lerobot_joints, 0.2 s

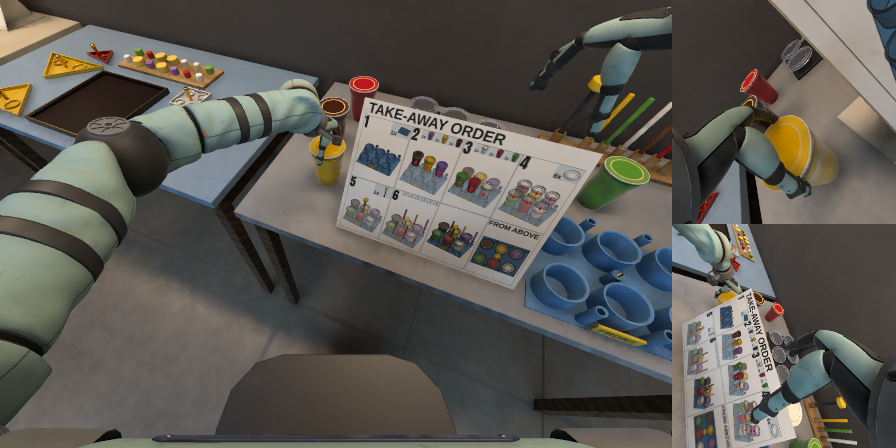R joints 59 90 -21 122 121 -98 67, 425 -288 377, 0 0 -100, 97 25 0, 81, tips 13 -10 103, 18 89 104, 3 89 105. L joints 84 25 -82 56 82 -52 49, 648 16 106, 0 0 -100, -92 39 0, 80, tips 8 6 103, 18 -88 103, 3 -86 104. Torso joints 285. Base. Head 0 52. Camera 110 -2 581, 55 0 -83, 0 -100 0
{"right_j1.pos": 59.0, "right_j2.pos": 90.3, "right_j3.pos": -20.6, "right_j4.pos": 122.1, "right_j5.pos": 120.6, "right_j6.pos": -98.2, "right_j7.pos": 66.6, "right_grip.pos": 100, "right_thumb_x.pos": 12.6, "right_thumb_y.pos": -10.3, "right_thumb_z.pos": 103.3, "right_index_x.pos": 17.8, "right_index_y.pos": 89.0, "right_index_z.pos": 104.3, "right_middle_x.pos": 3.4, "right_middle_y.pos": 89.5, "right_middle_z.pos": 105.3, "left_j1.pos": 84.3, "left_j2.pos": 24.9, "left_j3.pos": -82.3, "left_j4.pos": 56.3, "left_j5.pos": 81.7, "left_j6.pos": -51.6, "left_j7.pos": 49.4, "left_grip.pos": 100, "left_thumb_x.pos": 8.0, "left_thumb_y.pos": 6.0, "left_thumb_z.pos": 102.8, "left_index_x.pos": 18.5, "left_index_y.pos": -87.7, "left_index_z.pos": 103.0, "left_middle_x.pos": 2.8, "left_middle_y.pos": -86.3, "left_middle_z.pos": 104.2, "t1.pos": 284.9, "forward.pos": 0.0, "left.pos": 0.0, "turn_left.pos": 0.0, "pan.pos": 0.0, "tilt.pos": 51.6}

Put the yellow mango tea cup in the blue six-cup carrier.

{"right_j1.pos": 58.9, "right_j2.pos": 90.6, "right_j3.pos": -20.4, "right_j4.pos": 122.3, "right_j5.pos": 120.7, "right_j6.pos": -98.0, "right_j7.pos": 66.6, "right_grip.pos": 100, "right_thumb_x.pos": 12.6, "right_thumb_y.pos": -10.2, "right_thumb_z.pos": 103.3, "right_index_x.pos": 17.8, "right_index_y.pos": 89.0, "right_index_z.pos": 104.3, "right_middle_x.pos": 3.4, "right_middle_y.pos": 89.5, "right_middle_z.pos": 105.3, "left_j1.pos": 86.2, "left_j2.pos": 26.8, "left_j3.pos": -81.3, "left_j4.pos": 59.1, "left_j5.pos": 83.5, "left_j6.pos": -54.6, "left_j7.pos": 50.7, "left_grip.pos": 82, "left_thumb_x.pos": 9.1, "left_thumb_y.pos": -12.9, "left_thumb_z.pos": 103.8, "left_index_x.pos": 17.5, "left_index_y.pos": -74.5, "left_index_z.pos": 106.3, "left_middle_x.pos": 3.1, "left_middle_y.pos": -67.7, "left_middle_z.pos": 103.4, "t1.pos": 284.9, "forward.pos": 0.0, "left.pos": 0.0, "turn_left.pos": 0.0, "pan.pos": -0.1, "tilt.pos": 51.6}
